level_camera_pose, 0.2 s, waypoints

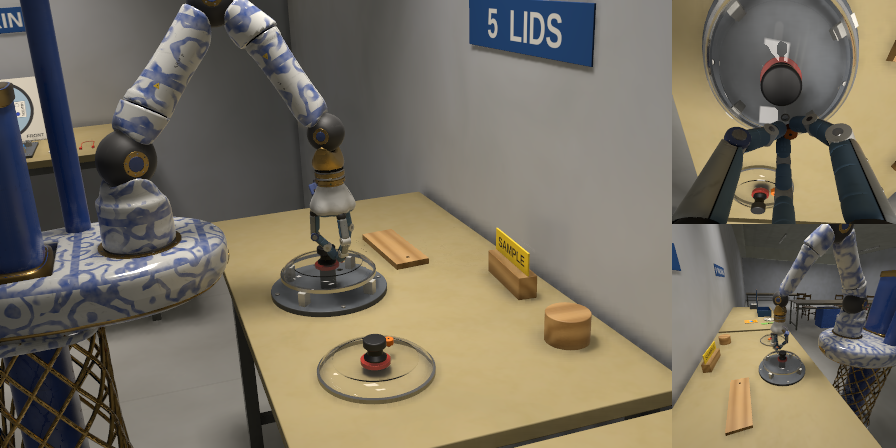R -35 561 1409, 2 100 -1, 100 -2 -9, 9, tips 0 -6 145, 14 7 146, -14 7 146. Base. Camera 667, -2 33 94, 100 7 0
R491640602502600499600498491009t500500500i500500500m500500500 B500500500

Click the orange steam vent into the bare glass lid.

R490644603507600497599493491000t500506497i490496495m510496495
